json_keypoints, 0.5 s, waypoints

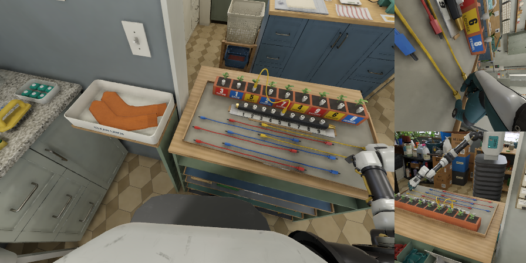R 373 -721 24, -18 -52 -84, 97 -25 -5, 11, tips 17 29 106, 17 66 108, 6 44 74, -10 40 66, -21 39 60. Base. Head 3 57. Camera 61 -3 687, 54 3 -84, 6 -100 0
{"arm": {"points": [394.1, -659.1, 124.8, 357.9, -717.4, 25.1, 387.8, -725.0, 23.5], "thumb": [17.5, 28.8, 106.2], "index": [17.4, 65.7, 107.8], "middle": [5.8, 43.7, 74.3], "ring": [-9.6, 40.0, 65.9], "little": [-21.4, 39.3, 59.6]}, "base": [0.0, 0.0, 0.000], "head": [0.057, 0.994]}

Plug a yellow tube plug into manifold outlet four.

{"arm": {"points": [393.7, -658.5, 111.2, 357.7, -717.4, 11.7, 387.8, -724.9, 10.2], "thumb": [17.6, 28.5, 106.4], "index": [17.3, 65.9, 107.5], "middle": [5.7, 43.8, 74.6], "ring": [-9.7, 39.9, 65.9], "little": [-20.9, 39.5, 59.7]}}
